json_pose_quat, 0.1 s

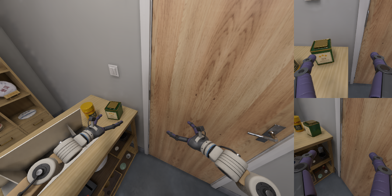R 418 -177 1044, 84 41 -34, 44 -90 0, 125, tips 0 -71 146, 0 71 147. L 480 219 1040, 89 -32 -31, -34 -94 0, 126, tips 0 73 146, 0 -73 147. Base. Head 0 38. Camera 100 0 1496, 79 0 -62, 0 -100 0
{"right": {"position": [0.418, -0.177, 1.044], "rotation": [0.128, -0.799, -0.184, -0.558], "gripper": 0.125, "thumb": [0.000, -0.071, 0.146], "index": [0.000, 0.071, 0.147]}, "left": {"position": [0.480, 0.219, 1.040], "rotation": [0.101, 0.798, -0.140, 0.577], "gripper": 0.126, "thumb": [0.000, 0.073, 0.146], "index": [0.000, -0.073, 0.147]}, "base": [0.000, 0.000, 0.000], "head": [0.001, 0.662]}

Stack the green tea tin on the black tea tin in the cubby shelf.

{"left": {"position": [0.525, 0.249, 1.035], "rotation": [0.078, 0.796, -0.108, 0.591], "thumb": [0.000, 0.072, 0.146], "index": [0.000, -0.072, 0.147]}}
